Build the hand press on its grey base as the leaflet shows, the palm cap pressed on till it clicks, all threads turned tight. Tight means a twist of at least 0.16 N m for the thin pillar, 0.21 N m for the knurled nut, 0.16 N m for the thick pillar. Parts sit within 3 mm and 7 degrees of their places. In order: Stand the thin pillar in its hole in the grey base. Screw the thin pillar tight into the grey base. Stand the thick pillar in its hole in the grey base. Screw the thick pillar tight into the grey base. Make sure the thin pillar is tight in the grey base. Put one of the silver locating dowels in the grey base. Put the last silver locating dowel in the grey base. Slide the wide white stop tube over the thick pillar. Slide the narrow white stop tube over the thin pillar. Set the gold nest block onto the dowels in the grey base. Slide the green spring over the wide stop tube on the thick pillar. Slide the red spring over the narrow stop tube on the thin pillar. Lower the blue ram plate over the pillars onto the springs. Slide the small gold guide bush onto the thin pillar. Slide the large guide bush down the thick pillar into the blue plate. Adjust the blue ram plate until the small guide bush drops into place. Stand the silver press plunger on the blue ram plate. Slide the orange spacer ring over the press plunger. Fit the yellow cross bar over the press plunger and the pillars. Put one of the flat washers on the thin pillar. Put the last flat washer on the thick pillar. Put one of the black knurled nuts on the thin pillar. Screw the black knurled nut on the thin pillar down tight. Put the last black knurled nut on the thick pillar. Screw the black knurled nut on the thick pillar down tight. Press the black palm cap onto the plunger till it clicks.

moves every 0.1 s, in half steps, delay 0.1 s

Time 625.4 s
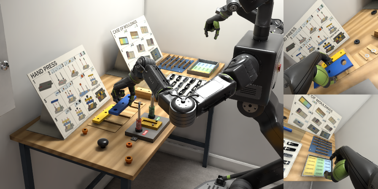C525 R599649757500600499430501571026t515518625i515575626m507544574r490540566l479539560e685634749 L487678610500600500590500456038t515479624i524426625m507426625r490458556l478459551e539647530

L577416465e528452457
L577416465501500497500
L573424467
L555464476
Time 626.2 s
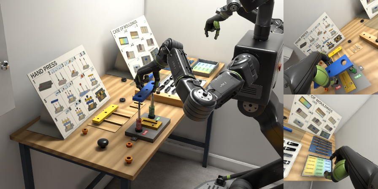C525 R599648757500600499430501571026t515518625i515575626m507544574r490540566l479539560e685634749 L509662600501600500590499456038t515479624i524426625m506426625r490458556l478459551e550636518

L500504500
hold
hold
hold
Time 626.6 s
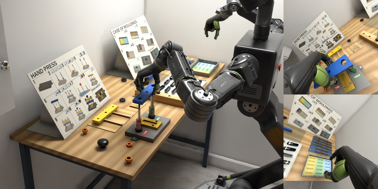C525 R599648757500600499430501571026t515518625i515575626m507544574r490540566l479539560e685634749 L509663600501600500590499456038t515479624i524426625m506426625r490458556l478459551e550636518

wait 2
L498498501498498501500
L497500504495496503500
L497502504493496503500
L498504501
L500508500498500501500
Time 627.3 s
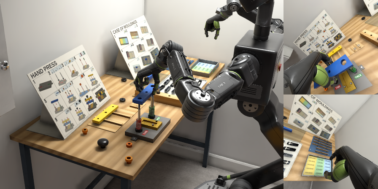C525 R599648757500600499430501571026t515518625i515575626m507544574r490540566l479539560e685634749 L508664601500600497591499458038t515479624i524426625m506426625r490458556l478459551e548638520

L502510499
L502508499
L500508500
L500510500
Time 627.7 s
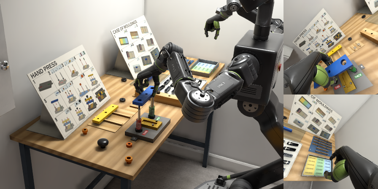C525 R599648757500600499430501571026t515518625i515575626m507544574r490540566l479539560e685634749 L509666600500600497591499458038t515479624i524426625m506426625r490458556l478459551e548638519

L499510498
L499508498
L500508500
L500508500
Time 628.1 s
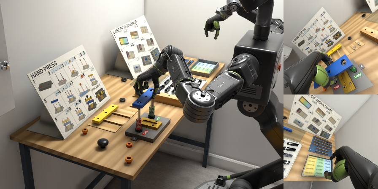C525 R599648757500600499430501571026t515518625i515575626m507544574r490540566l479539560e685634749 L508669600500600497591499458038t515479624i524426625m506426625r490458556l478459551e549638519

L500510500
L500510500
L500508500
L500508500
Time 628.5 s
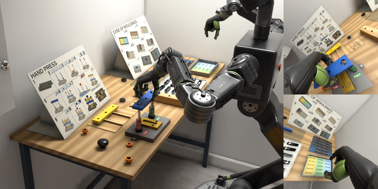C525 R599648757500600499430501571026t515518625i515575626m507544574r490540566l479539560e685634749 L508671600500600497591499458038t515479624i524426625m506426625r490458556l478459551e550638518

L502508499
L502508499
L500504500
hold
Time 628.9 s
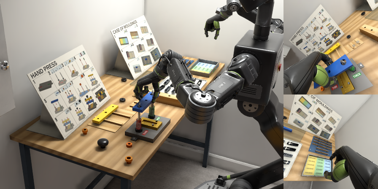C525 R599648757500600499430501571026t515518625i515575626m507544574r490540566l479539560e685634749 L509674600500600497591499458038t515479624i524426625m506426625r490458556l478459551e550638518

hold
hold
hold
L499512498
L499526498
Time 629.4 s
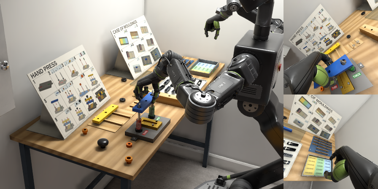C525 R599648757500600499430501571026t515518625i515575626m507544574r490540566l479539560e685634749 L509674600500600497591499458038t515479624i524426625m506426625r490458556l478459551e550639518

L499530498
L500524500500502500500
L500514500t502470491r500499500
L500504500
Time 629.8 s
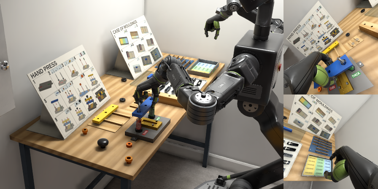C525 R599648757500600499430501571026t515518625i515575626m507544574r490540566l479539560e685634749 L509680600500600497590498457038t515479624i524426625m506426625r490458556l478459551e551639517

hold
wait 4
L500498500
L503500501499498503500
L503502501
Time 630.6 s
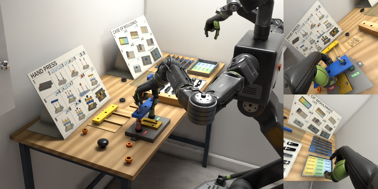C525 R599648757500600499430501571026t515518625i515575626m507544574r490540566l479539560e685634749 L508681600500600497590499457038t514479624i524426625m506426625r490457556l478459551e551639517

L503506501
L502508499
L502510499
L499510498
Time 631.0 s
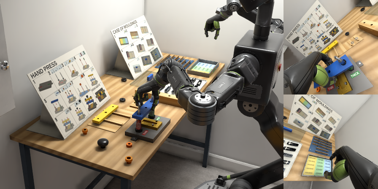C525 R599648757500600499430501571026t515518625i515575626m507544574r490540566l479539560e685634749 L509682600499600496591500458038t514479624i524426625m506426625r490457556l478459551e551640517

L500508500
L500506500500498500500
hold
L500496500
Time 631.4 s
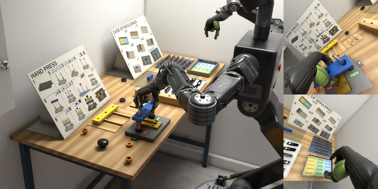C525 R599648757500600499430500571026t515518625i515575626m507544574r490540566l479539560e685634749 L509684601499600497591500459038t514479624i524427625m506426625r490457556l478459551e551640517

hold
hold
hold
hold
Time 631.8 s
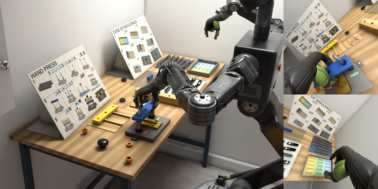C525 R599648757500600499430501571026t515518625i515575626m507544574r490540566l479539560e685634749 L509684601499600496591499459038t514479624i524426625m507426625r490457556l478459551e551640517

hold
L500500500t502477494i498512497m500512496
Lt501492499i499504500m500504499
Lt500501500i500499500m500499500
Lt500503500i501497500m500497500
Lt500504500i500495500m500495500
Lt501509500i500491500m500491500r500502503l500501504
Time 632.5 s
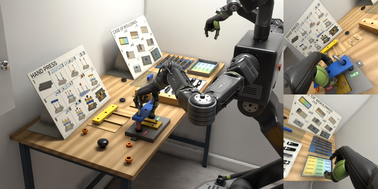C525 R599648757500600499430501571026t515518625i515575626m507544574r490540566l479539560e685634749 L509684601499600496591500459043t514482624i524424625m507423625r490457556l478459551e551640517

Lt501507500i500494500m500495500r500503504l500501503
Lt501504500i500497500r500502507l501502506
L499498498l501501503
L499490498t500499500i500501500r500500503
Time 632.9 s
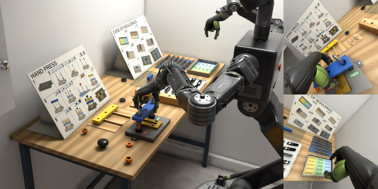C525 R599648757500600499430501571026t515518625i515575626m507544574r490540566l479539560e685634749 L509684601499600496591499459057t515489624i524417625m507417625r490460562l478460556e551640517

L500478500r500500502l500500502
L502464499r500500502
L502452499r500500502
L500432500r500500502l501500502
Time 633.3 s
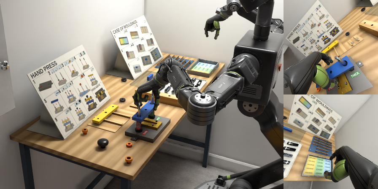C525 R599648757500600499430501571026t515518625i515575626m507544574r490540566l479539560e685634749 L509679600499600496591500459055t515488624i524418625m507418625r490460565l478461558e551639518

L501418502
L500426500
L500446500
L500470500
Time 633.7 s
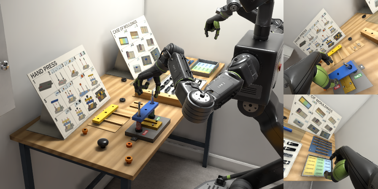C525 R599648757500600499430501571026t515518625i515575626m507544574r490540566l479539560e685634749 L509664600499600496591500459055t515488624i524418625m507418625r490460566l479461560e547638521

L500486500
hold
L499498498
hold
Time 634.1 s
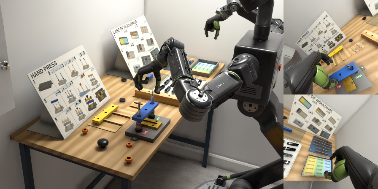C525 R599648757500600499430501571026t515518625i515575626m507544574r490540566l479539560e685634749 L509661601499600496591500459055t515488624i524418625m507418625r490460566l479461560e546638521

hold
L472512492500498500500t500495500i500505500m500505500
L440524482502494499500
L413534475502490499500t500495500i500505500m500505500
L400540473502490499500t500496500i500505500m500505500
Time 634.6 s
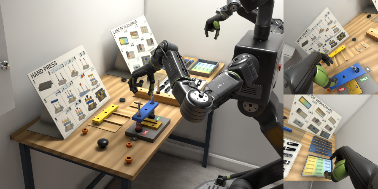C525 R599648757500600499430500571026t515518625i515575626m507544574r490540566l479539560e685634749 L498665597500600497593499463046t515484624i524423625m507422625r490460566l479461560e547639521

L395544471503490501500t500496500
L393544472503488501500i499502500
L393542472503488501500t501487498i499507499m499506498r500500498l500500498
L395544471503488501500t500496499i500503499m499503499r500500499l500500499
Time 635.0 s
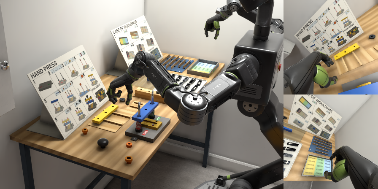C525 R599648757500600499430500571026t515518625i515575626m507544574r490540566l479539560e685634749 L475675591501600498595499470036t515478624i523428625m507427625r490460566l479461559e543644525

L395544471501488502500t500501500i500499500m500499500r500501500l500500501
L395544471501488502500t499506501m500497501r500500501l500500501e469520542
L396546472504488503500
L406548474502490504500
